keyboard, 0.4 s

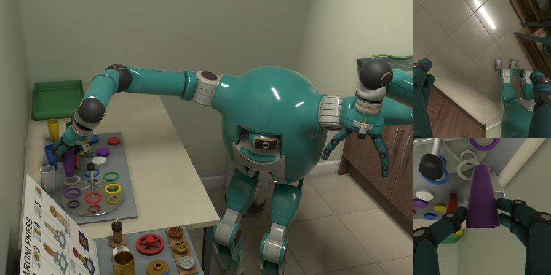R -390 755 1218, -44 82 36, -73 -10 -68, 37, tips 0 -28 145, 12 26 146, -12 27 146. L 404 600 986, 0 100 0, -91 0 42, 126, tips 0 75 145, 12 -74 147, -12 -74 147. Base. Camera 1692, 2 49 87, 100 -5 0

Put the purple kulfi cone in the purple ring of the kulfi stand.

R> d16 f13 s41 i12 q1 j4 x16 thumb 0 4 -1 index 0 -3 0 middle 0 -3 0
